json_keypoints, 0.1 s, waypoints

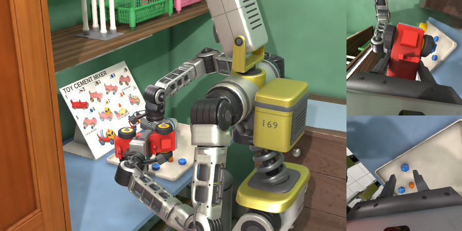R 402 -44 86, 0 2 -100, 96 -29 0, 47. L 343 86 177, 26 -97 0, 0 0 -100, 70. Base. Camera -505 1361 913, 47 -79 -38, -86 -50 -1
{"right": {"points": [401.1, -47.3, 205.7, 369.8, -34.6, 85.8, 433.4, -54.2, 85.6]}, "left": {"points": [312.4, 201.9, 177.5, 343.4, 86.1, 132.3, 343.1, 85.7, 222.0]}, "base": [0.0, 0.0, 0.000]}

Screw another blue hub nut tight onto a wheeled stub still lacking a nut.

{"right": {"points": [402.6, -47.2, 175.7, 370.8, -36.2, 55.8, 434.0, -56.9, 55.6]}, "left": {"points": [312.3, 201.8, 178.8, 343.4, 86.0, 138.7, 343.7, 85.9, 218.3]}, "base": [0.0, 0.0, -0.001]}
